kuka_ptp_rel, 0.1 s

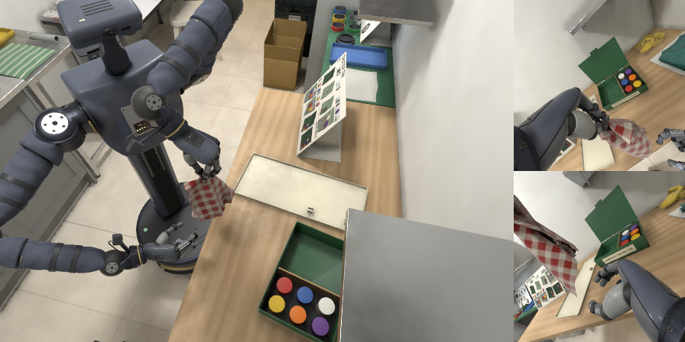R joints 62 66 -99 110 16 26 126, 430 -103 151, -30 93 -21, 95 31 0, 36, tips 15 22 124, 24 72 125, 6 72 125, -10 41 66, -21 39 60. L joints 145 5 -114 100 106 -83 110, 468 -11 393, 3 2 -100, -88 -47 -4, 0, tips 15 -37 125, 26 -46 124, 6 -47 125, -10 -43 56, -22 -41 51. Torso joints 701. Base. Camera 874 -206 1002, -44 40 -81, 67 74 0

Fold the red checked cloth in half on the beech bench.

R: GRIP(35.9)
